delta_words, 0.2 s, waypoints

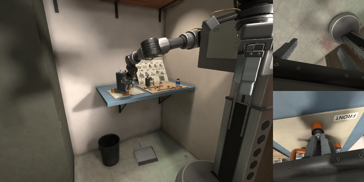R -92 299 1081, -25 89 38, -83 0 -56, 13. L 248 74 297, 0 100 1, 53 0 85, 110. Base. Camera 356, -1 28 96, 100 3 0

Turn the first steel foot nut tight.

R left 1 down 1 cw 27 close 13 L away 1 B500500500
